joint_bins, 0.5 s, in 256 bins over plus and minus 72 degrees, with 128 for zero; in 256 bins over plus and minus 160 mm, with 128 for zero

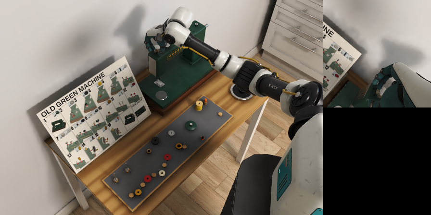R joints 29 46 78 32 -74 16, 525 -575 292, 1 1 -100, 90 -43 1, 30, tips 15 23 125, 23 70 125, 7 65 123, -10 40 66, -22 39 60. Torso joints 427. Base. Camera 261 390 1222, 14 -59 -80, -97 -24 0

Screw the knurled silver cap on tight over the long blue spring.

134 127 120 127 129 123 89 128 128 128 128 129 128 127 125 127 128 128 128 128 128 128 128 128 127 128
